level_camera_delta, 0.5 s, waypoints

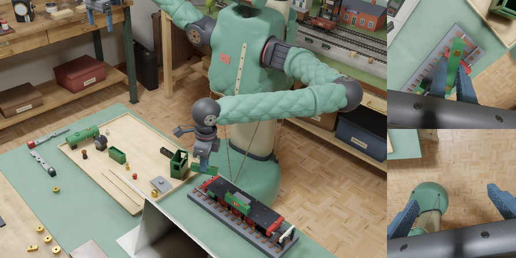R -406 717 1726, 0 100 0, -79 0 61, 110. L 41 886 989, 0 100 0, 28 0 96, 15. Base. Camera 1047, 0 60 80, 100 -1 0

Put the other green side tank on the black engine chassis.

R501500499500500500500 L620513451500546500485 B500500500
